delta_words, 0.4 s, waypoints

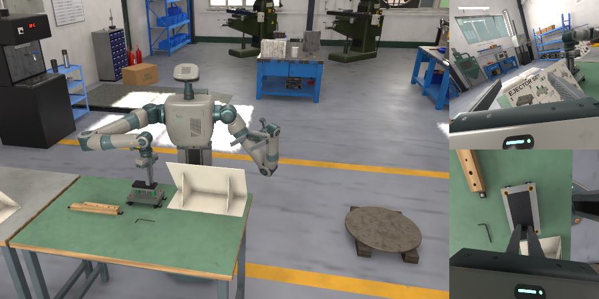R -420 1023 1695, 0 100 0, 50 0 87, 17. L 85 818 1717, -72 7 -69, -68 13 73, 128. Base. Camera 2002, 0 44 90, 100 1 0

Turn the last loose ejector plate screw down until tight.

R down 1 tipaway 0 close 17 L right 0 B500500500
